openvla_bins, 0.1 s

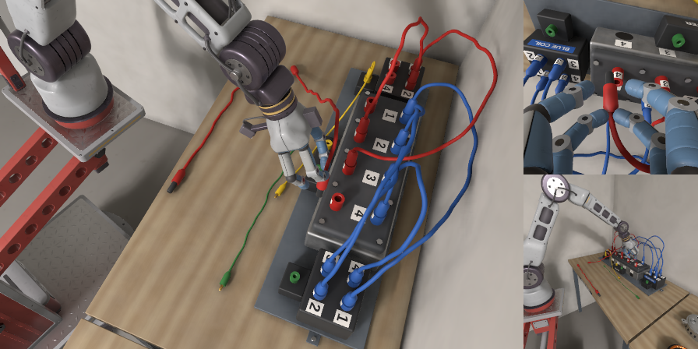R 97 -7 759, 44 66 61, 23 -74 64, 33, tips 18 -25 146, 18 24 146, -18 10 144, -18 -10 144. Base. Camera 852, 1 -53 -85

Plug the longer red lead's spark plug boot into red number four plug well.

135 129 127 137 136 133 67 128 128 128 128 128 128 128 128 128 128 128 128 128 128 128
